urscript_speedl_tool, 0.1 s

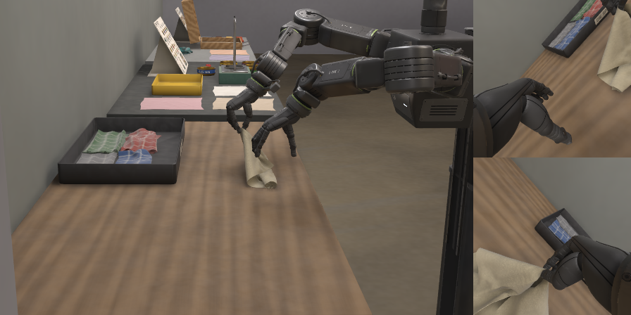R 11 441 1844, 1 100 0, -98 1 -17, 0, tips 16 27 103, 18 38 104, 4 32 102, -10 38 100, -23 40 92. L 102 430 1572, 2 100 0, 99 -2 -11, 75, tips 13 4 105, 18 -83 106, 3 -83 105, -11 -83 102, -23 -83 89. Base. Camera 570, 0 27 96, 100 -1 0

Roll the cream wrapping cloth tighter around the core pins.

speedl(in_tool([0.004, -0.026, -0.015, 0.00, 0.00, 0.00]), a=5) # right
rq_move(255) # right
set_thumb([0.000, 0.000, 0.000]) # right
set_index([0.000, 0.000, 0.000]) # right
set_middle([0.000, 0.000, 0.000]) # right
set_ring([0.000, 0.000, 0.000]) # right
set_little([0.000, 0.000, 0.000]) # right
speedl(in_tool([0.004, 0.026, -0.013, 0.00, 0.00, 0.00]), a=5) # left
rq_move(20) # left
set_thumb([0.000, 0.000, 0.000]) # left
set_index([0.000, 0.000, 0.000]) # left
set_middle([0.000, 0.000, 0.000]) # left
set_ring([0.000, 0.000, 0.000]) # left
set_little([0.000, 0.000, 0.000]) # left
set_base([-0.215, 0.000, 0.00])
